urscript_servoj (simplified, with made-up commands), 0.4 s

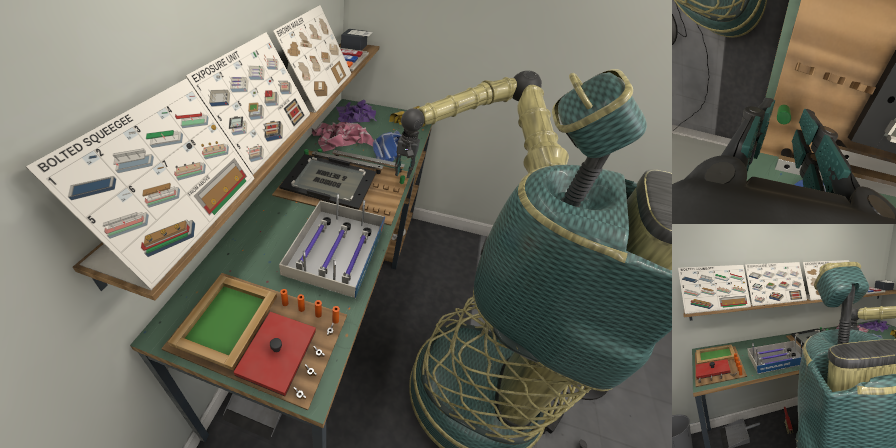R joints 134 65 46 123 -77 -79 -49, 593 -347 74, 0 -1 -100, 99 15 0, 36. Torso joints 492. Camera 242 929 937, 34 -65 -68, -88 -48 2
servoj([2.3433, 1.1390, 0.8025, 2.1488, -1.3471, -1.3792, -0.8516])
rq_move(173)
set_torso([0.492])

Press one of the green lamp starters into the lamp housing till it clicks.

servoj([2.3191, 1.1386, 0.7794, 2.1561, -1.3794, -1.3420, -0.8440])
